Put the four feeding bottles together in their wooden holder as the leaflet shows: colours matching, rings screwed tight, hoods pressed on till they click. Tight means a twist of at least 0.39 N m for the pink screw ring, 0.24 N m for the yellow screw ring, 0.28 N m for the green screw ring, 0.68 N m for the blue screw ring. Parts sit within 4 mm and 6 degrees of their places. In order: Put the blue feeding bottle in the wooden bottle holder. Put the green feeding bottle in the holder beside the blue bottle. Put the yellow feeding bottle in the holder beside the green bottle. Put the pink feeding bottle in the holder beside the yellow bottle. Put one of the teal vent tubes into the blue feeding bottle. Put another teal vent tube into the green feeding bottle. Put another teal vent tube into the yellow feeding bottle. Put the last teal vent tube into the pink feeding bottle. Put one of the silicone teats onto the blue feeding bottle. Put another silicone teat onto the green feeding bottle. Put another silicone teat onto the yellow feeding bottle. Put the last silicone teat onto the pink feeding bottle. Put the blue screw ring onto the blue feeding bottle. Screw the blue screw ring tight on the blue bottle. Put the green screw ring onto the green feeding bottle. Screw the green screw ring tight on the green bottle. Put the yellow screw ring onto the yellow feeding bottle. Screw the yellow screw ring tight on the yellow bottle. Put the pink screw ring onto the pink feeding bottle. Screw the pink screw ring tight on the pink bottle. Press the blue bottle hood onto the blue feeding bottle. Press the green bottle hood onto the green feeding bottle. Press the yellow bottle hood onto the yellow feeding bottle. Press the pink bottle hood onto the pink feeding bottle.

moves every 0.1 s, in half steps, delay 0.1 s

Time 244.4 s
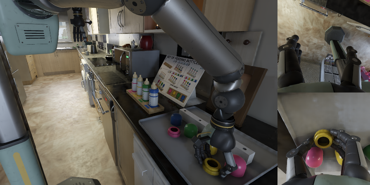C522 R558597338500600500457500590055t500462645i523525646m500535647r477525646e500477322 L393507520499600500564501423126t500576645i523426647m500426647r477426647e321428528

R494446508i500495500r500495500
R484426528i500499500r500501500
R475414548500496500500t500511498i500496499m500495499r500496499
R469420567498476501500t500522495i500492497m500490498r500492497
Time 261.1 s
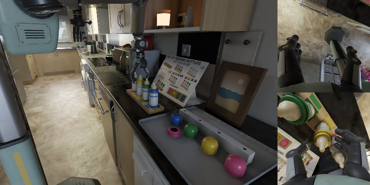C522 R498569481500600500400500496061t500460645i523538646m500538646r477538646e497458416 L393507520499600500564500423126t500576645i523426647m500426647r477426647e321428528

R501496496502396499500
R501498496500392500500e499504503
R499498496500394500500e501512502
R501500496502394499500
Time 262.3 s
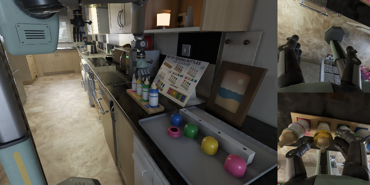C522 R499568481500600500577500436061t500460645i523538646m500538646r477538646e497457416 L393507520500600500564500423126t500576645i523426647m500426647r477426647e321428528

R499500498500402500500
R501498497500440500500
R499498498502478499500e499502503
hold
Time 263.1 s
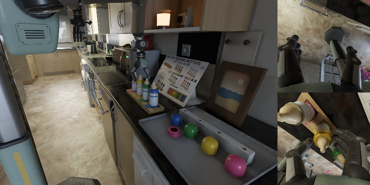C522 R499569481500600500598500478058t500461645i523537647m500537647r477537647e497457417 L393507520499600500564501423126t500576645i523426647m500426647r477426647e321428528

R499498496500500500500t500505500i500495500m500495500r500495500
Rt500505500i500495500m500495500r500495500
Rt500500499i500495500m500499500r500495500
Rt500499500i500495500r500495500
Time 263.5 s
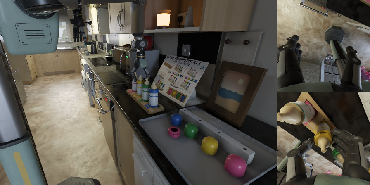C522 R499568481500600500598500478052t500464645i523531647m500534647r477531647e497457417 L393507520500600500564500423126t500576645i523426647m500426647r477426647e321428528

Ri500495500r500495500
Ri500495500r500495500
Ri500495500r500495500
Ri500495500r500495500
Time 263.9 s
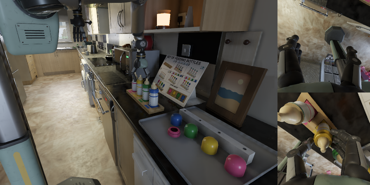C522 R499568481500600500598500478053t500462645i523525647m500533647r477525647e497457417 L393507520499600500564500423126t500576645i523426647m500426647r477426647e321428528

Ri500495500r500495500
Rt500505499i500498499m500498499r500498499
Rt500516497i500494498m500492499r500494498
R499498496500506500500t500526493i500489497m500487498r500489497
R499498496500520500500t500528492i500487496m500486498r500487496
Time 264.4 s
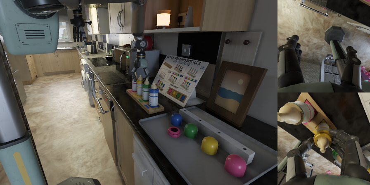C522 R499568481500600500597500476049t500465645i523523646m500532646r477523646e497457417 L393507520499600500564500423126t500576645i523426647m500426647r477426647e321428528

R501498496500554500500t500528492i500485496m500485497r500485496
R498500494500586500500m500484496r500484495
R498500494500600500500
R498502494501604502500
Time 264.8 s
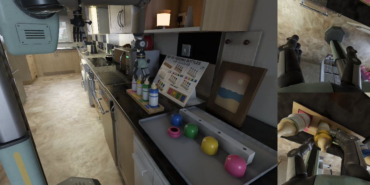C522 R499568481500600500570500428048t500466645i523523646m500532646r477523647e499461415 L393507520500600500564500423126t500576645i523426647m500426647r477426647e321428528

R498502494501604502500
R498502494498602501500
R496504495498604501500
R496506495498602501500
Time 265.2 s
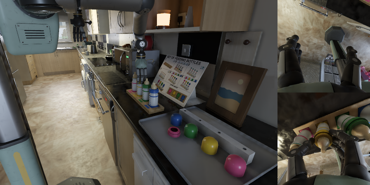C522 R498569481500600500499500400048t500466645i523522646m500532646r477523646e500468413 L393507520500600500564500423126t500576645i523426647m500426647r477426647e321428528

R498506494498602501500e496516501
R498506492500602500500e499506503
R496506495500602500500e497502505 Le504498501
R496508495498602501500
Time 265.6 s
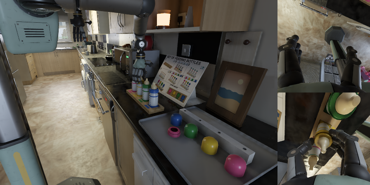C522 R498569481500600501428501430048t500466645i523522646m500531646r477523646e501469412 L393507520500600500564501423126t500576645i523426647m500426647r477426647e321427528

R496508495498602501500e497510509
R499508496498602501500e493506504
R497508497498600501500e495506510
R496510495498602501500e494506506
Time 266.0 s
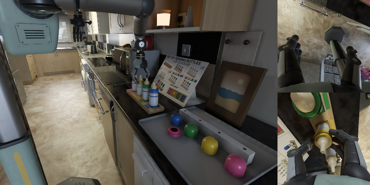C522 R498569482500600500400500500048t500466645i523522646m500531646r477523646e500470413 L393507520500600500564500423126t500576645i523426647m500426647r477426647e321428528

R496510495500604500500e498504507
R499512496500602500500e497512505
R499512496499604503500e496510506
R499512496499602503500e496510508
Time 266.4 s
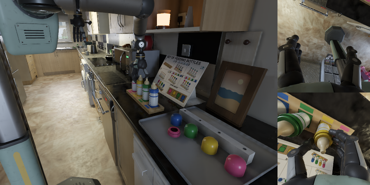C522 R498569482500600500429500570048t500466645i523522646m500531646r477523646e500470413 L393507520500600500564500423126t500576645i523426647m500426647r477426647e321428528

R499512496498602501500e495512504
R499514496500600500500e498506507
R499514496500594500500e498504507
R500514494498586501500e497516503
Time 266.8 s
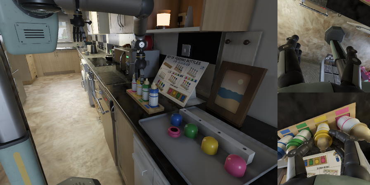C522 R498569482500600500497500600048t500466645i523522646m500531646r477523646e500470413 L393507520500600500564501423126t500576645i523426647m500426647r477426647e321428528

R500512494498572501500e498512507
R500514494500562500500e500506506
R500514494500550500500
R500514494498540501500
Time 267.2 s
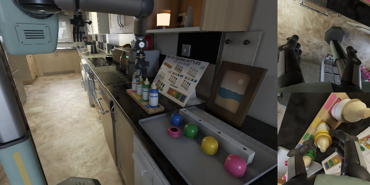C522 R498569482500600500542499591048t500466645i523522646m500531646r477523646e500471413 L393507520500600500564500423126t500576645i523426647m500426647r477426647e321428528

R500512494498534501500
R500512494500528500500e499506504
R500512494500516500500e498500507
hold
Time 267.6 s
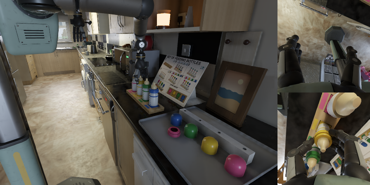C522 R498569482500600500557500582048t500466645i523522646m500531646r477523646e500471413 L393507520500600500564500423126t500576645i523426647m500426647r477426647e321428528

hold
hold
hold
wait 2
R500506494t500514497i500493498m500493499r500492498 Le501508497
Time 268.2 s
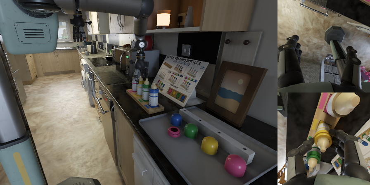C522 R498569482500600500558500582048t500466645i523522646m500531646r477523646e500471413 L393507520500600500564500423126t500576645i523426647m500426647r477426647e321428528

R500500494t500499500i500499500m500499500r500499500
R500498494i500501500m500501500r500501500
Re497494505
R498498494500502500500t500500499i500501500m500501500r500501500e496488508
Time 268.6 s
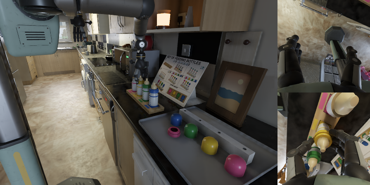C522 R498569482500600500558500581052t500463645i523523646m500533646r477525646e500471413 L393507520499600500564500423126t500576645i523426647m500426647r477426647e321429528

Rt500499500i500501500m500501500e496490508
R501498496t500496500i500505500m500505500r500505500
Rt500492500i500514500m500509500r500513500
Rt500494500i500519499m500507500r500517499
